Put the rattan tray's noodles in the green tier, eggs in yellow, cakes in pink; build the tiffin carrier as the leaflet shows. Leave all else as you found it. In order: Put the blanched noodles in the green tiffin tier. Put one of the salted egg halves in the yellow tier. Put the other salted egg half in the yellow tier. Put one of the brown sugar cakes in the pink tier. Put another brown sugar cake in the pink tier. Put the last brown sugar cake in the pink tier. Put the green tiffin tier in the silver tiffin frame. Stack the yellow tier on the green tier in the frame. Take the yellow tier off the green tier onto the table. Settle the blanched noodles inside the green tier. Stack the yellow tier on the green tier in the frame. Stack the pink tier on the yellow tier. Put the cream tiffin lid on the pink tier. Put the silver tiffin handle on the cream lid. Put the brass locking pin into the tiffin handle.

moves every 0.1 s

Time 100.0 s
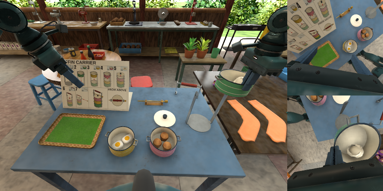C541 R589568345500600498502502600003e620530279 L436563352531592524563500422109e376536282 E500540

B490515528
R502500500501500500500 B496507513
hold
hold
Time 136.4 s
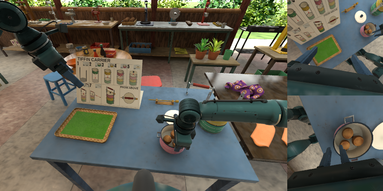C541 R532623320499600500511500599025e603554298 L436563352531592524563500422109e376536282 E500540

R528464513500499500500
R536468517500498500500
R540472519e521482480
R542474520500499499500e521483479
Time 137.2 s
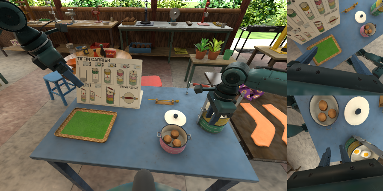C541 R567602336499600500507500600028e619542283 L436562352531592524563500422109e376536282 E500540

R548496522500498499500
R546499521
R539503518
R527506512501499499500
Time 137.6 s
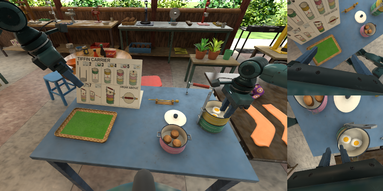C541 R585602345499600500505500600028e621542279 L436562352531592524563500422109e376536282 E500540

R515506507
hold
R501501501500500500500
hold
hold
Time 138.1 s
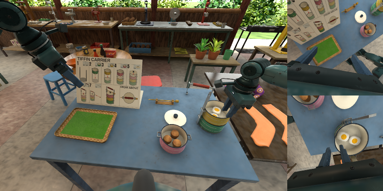C541 R588603346500600500505500600028e621543279 L436562352531592524563500422109e376536282 E500540

hold
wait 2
R499508500500500497500
R499516500501499495500e498501503
R499521499501499496500e498502503
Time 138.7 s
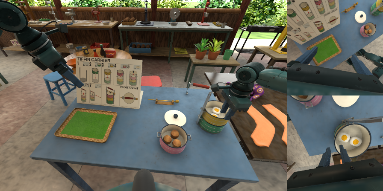C541 R587607346503600501504499600028e620543280 L436563352531592524563500422109e376536282 E500540

R500521499
R501520500
R501516501
R500509500
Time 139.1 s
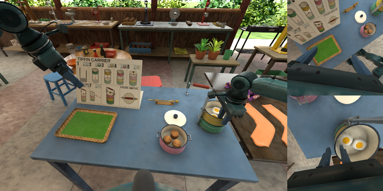C541 R587616346505600501504499600028e620546280 L436563352531592524563500422109e376537282 E500540

hold
hold
R501500500500500499471
hold
R500500500500500500500
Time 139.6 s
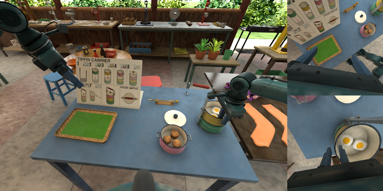C541 R588616346506600501504499600018e620546281 L436563352531592524563500422109e376537282 E500540

hold
hold
hold
hold
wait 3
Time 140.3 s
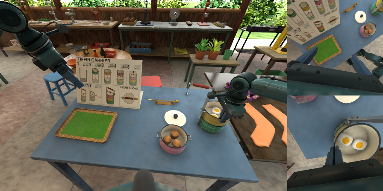C541 R588616346505600501504499600003e620546281 L436563352531592524563500422109e376537282 E500540

hold
hold
R499488500
R499475500
R499466501
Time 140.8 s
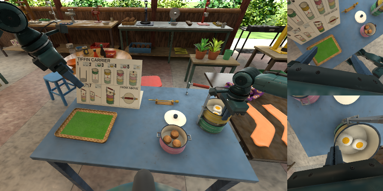C541 R588610346505600500504499600003e620545280 L436563352531592524563500422109e376537281 E500540

R499462501
R499461501
R499461501
R499461501e500486499
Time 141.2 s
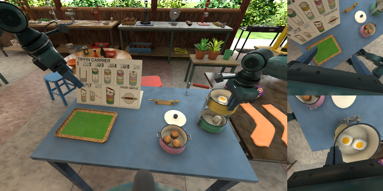C541 R588594346505600501504499600003e620541279 L436563352531592524563500422109e376537281 E500540

R499460501e499484500
R499456501501500500500
R499451501
R497447500500501501500
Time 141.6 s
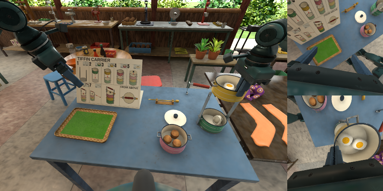C541 R587574346505600501504499600003e620533280 L436562352531592524563500422109e376536282 E500540

R491449499
R475466495
R458487491501501501500e491492511
R449506490e491495511
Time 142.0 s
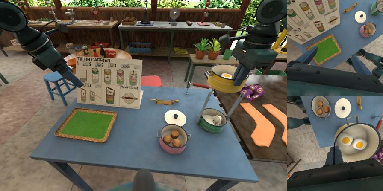C541 R575563343504600501506499600003e616529284 L436563352531592524563500422109e376537282 E500540

R448516489
R448520489500500501500
R448520489500501501500
R448521489500501501500
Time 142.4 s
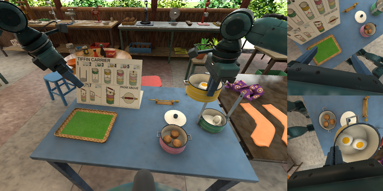C541 R552571338504600501507499600003e610529291 L436563352531592524563500422109e376536282 E500540

R448520489e479503521
R449520488500500501500e475502522
R449520488500501501500e473504522
R449520489e470506522
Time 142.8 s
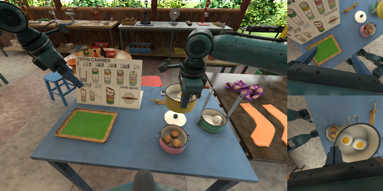C541 R530581333503600500508500600003e599531301 L436563352531592524563500422109e376537282 E500540

R449521490e465505522
R450524490500500501500e465508520
R453527489e463510518
R456532490501501501500
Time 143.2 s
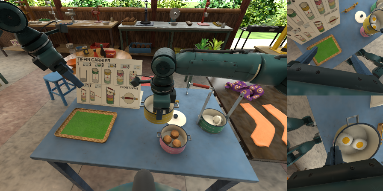C541 R509592328502600499508500600003e583534310 L436563352531592524563500422109e376536282 E500540

R459537491
R463541492
R467544493500501501500
R471544494
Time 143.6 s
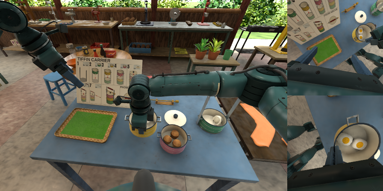C541 R493611325501600499510501600003e568544315 L436563352531592524563500422109e376536282 E500540

R474542494501500501500e474522502
R480534495e480518500
R486524497e486514499
R493512499e491505500
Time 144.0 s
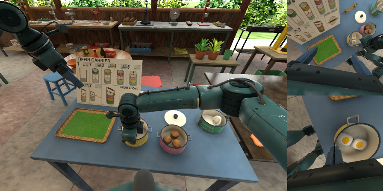C541 R485624323500600499509501600003e559553315 L436563352531592524563500422109e376537282 E500540

R498504500
hold
hold
hold
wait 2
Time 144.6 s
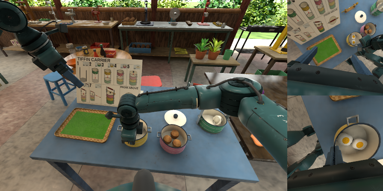C541 R485624323500600500509500600003e558553315 L436563352531592524563500422109e376536282 E500540

R500507501501502500500
R500514501501503500500
R500515501
R500511500500501500500
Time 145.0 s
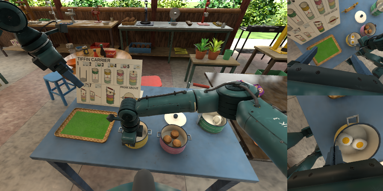C541 R485629324500600500512500599003e557556315 L436563352531592524563500422109e376536282 E500540

R500508500
R500507500501501500500
hold
hold
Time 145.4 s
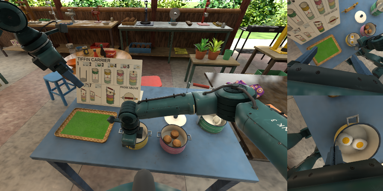C541 R485632324500600501513499599003e557557315 L436563352531592524563500422109e376536282 E500540

hold
R500502500499500500522
hold
hold
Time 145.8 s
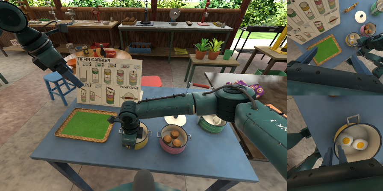C541 R485632324500600500513500599022e557558314 L436563352531592524563500422109e376536282 E500540

hold
R500498500
R500488500
R502477500
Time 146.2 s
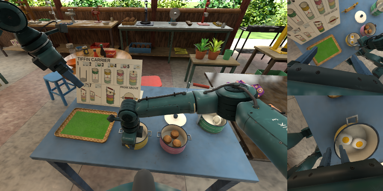C541 R485629324500600500513500599025e557557315 L436563352531592524563500422109e376536282 E500540

R511467502
R523463505
R534465508500499500500e535477498
R540469509e539477495
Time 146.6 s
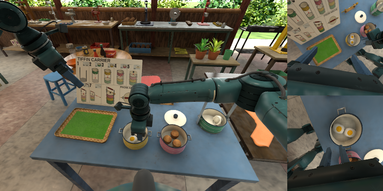C541 R496614326500600500512500599025e567548315 L436563352531592524563500422109e376536282 E500540

R543470509500499500500
R544470509
R543470510500499500500
R543472510
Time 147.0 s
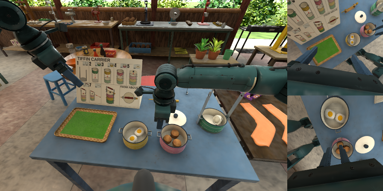C541 R515600330499600501511499599025e585540310 L436562352531592524563500422109e376536282 E500540

R544472510499499500500
R546474510499499500503e533486480
R547478510500499499500
R548482510
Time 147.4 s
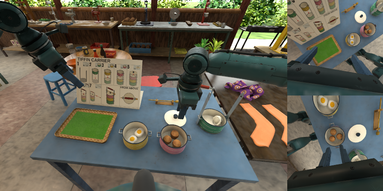C541 R535591335500600500509500600028e600535301 L436563352531592524563500422109e376537282 E500540

R550487510
R552490511500499500500
R552494511
R552498511500499499500e520499477
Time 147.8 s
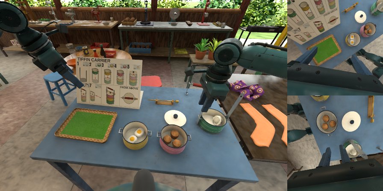C541 R557587339499600500508500600028e612536290 L436563352531592524563500422109e376537282 E500540

R552501511500499499500
R552503512
R550511511500499500500
R546521509
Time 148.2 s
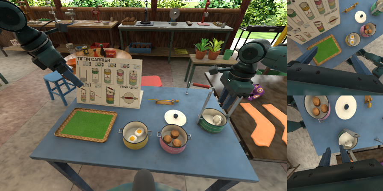C541 R576588344499600500507500600028e619537282 L436562352531592524563500422109e376536282 E500540

R535534507500499499500
R524544505500499499500e503511496
R512549502500499499500e500511500
R505547500501499499500
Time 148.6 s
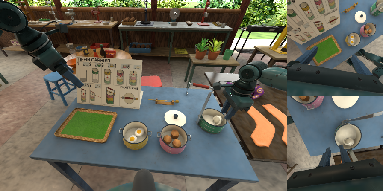C541 R588609346500600500505500600028e621542279 L436563352531592524563500422109e376536282 E500540

R501538500
R500526500
R499513500
R499504500
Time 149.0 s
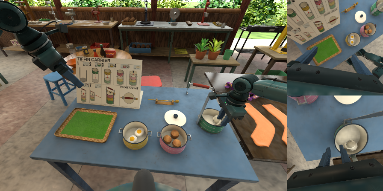C541 R588618346500600500505500600028e620546280 L436563352531592524563500422109e376536282 E500540

hold
hold
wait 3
R500500499502503502507
R500500497504507504500
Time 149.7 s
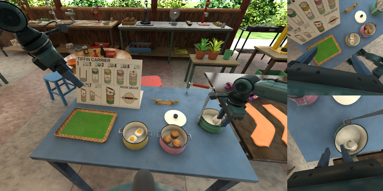C541 R588618346498600502508498600035e621546279 L436563352531592524563500422109e376536282 E500540

R501500496505511506500
R501500495507514507500
R501499495508516507500
R501499495508516508500
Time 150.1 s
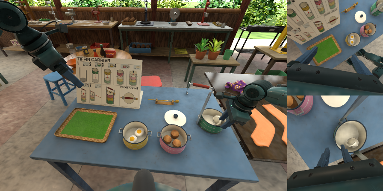C541 R588618344490599514530490595035e625546271 L436563352531592524563500422109e376536282 E500540

R501499495508515508500
R501499495508515508500
R501499495508516508500
R501499495508516508500
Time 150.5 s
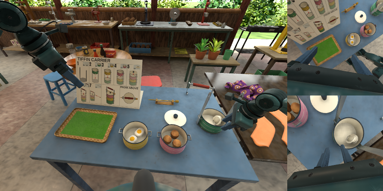C541 R588618342483594529553484584035e629546261 L436563352531592524563500422109e376536282 E500540

R502499496508516508500
R502500497508515508500
R503500501508515508500
R503500504508516508500
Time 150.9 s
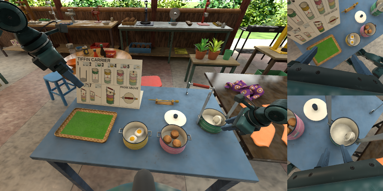C541 R589617341481588544572482567035e631546253 L436563352531592524563500422109e376536282 E500540

R504499507508516507500
R504500508508515507500
R505500509508515508500
R505500508508516508500
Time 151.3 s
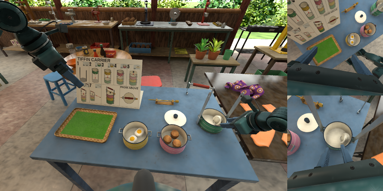C541 R591617345483579558588485546035e631546250 L436563352531592524563500422109e376536282 E500540

R505499509508516508500
R505499509508516508500
R505499509508516508500
R505499509508515508500
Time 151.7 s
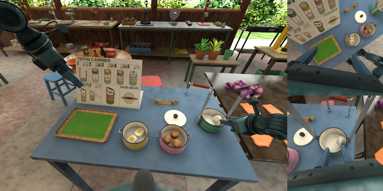C541 R593617349490570571597492522035e631547250 L436563352531592524563500422109e376536282 E500540

R505500510508515507500
R505502513507515507500
R504506520505511505500
R502510528503506503500e494510524
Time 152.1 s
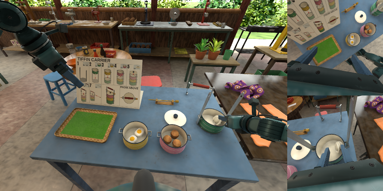C541 R595619356497563578600499504035e630550253 L436563352531592524563500422109e376536282 E500540

R500511528e493509525
R500508523501501500500e493508521
R500505512
R500501504
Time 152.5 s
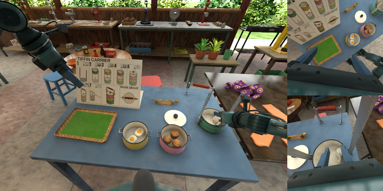C541 R595622364498562578600500502035e628553262 L436563352531592524563500422109e376536282 E500540

hold
R500500500
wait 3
R501504501
R502508502
R501508502
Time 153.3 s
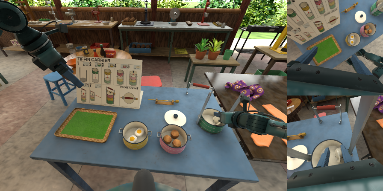C541 R596623365498562578600500502035e627554263 L436563352531592524563500422109e376536282 E500540

R500507501
R500506501
R500506500
R500504500
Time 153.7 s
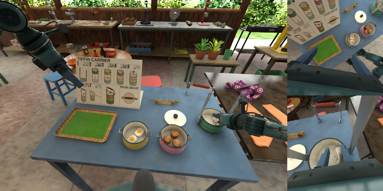C541 R596626365498562578600500502035e627555264 L436563352531592524563500422109e376536282 E500540

hold
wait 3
R500502500
R500504500
hold
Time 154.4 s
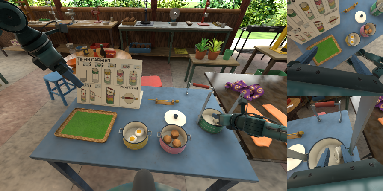C541 R596627365498562579600500502035e627556264 L436563352531592524563500422109e376536282 E500540

hold
hold
R499503499
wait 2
R496501499
R493498499
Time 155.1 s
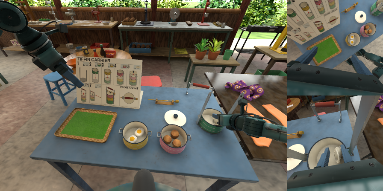C541 R595627365499562579600500502035e627556264 L436563352531592524563500422109e376536282 E500540

R492497499
R492497499
R491497499
R491498499
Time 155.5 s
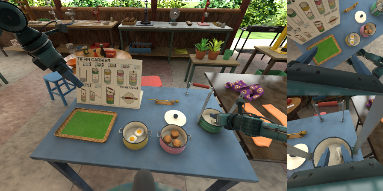C541 R592626365498562578600500502035e626556264 L436563352531592524563500422109e376536282 E500540

R491499499
R491501499
R491501499
R491502499
